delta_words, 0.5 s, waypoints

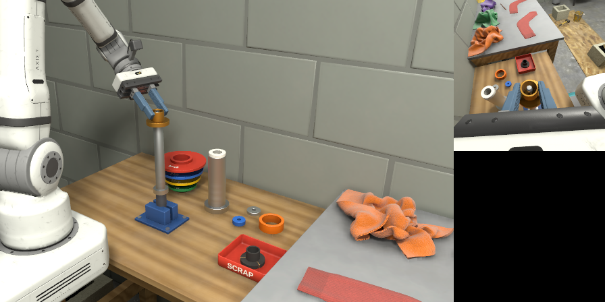R -166 334 1048, 57 61 -55, -70 0 -72, 32. Camera 643, 1 38 92, 100 -2 0

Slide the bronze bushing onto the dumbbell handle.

R down 123 close 32
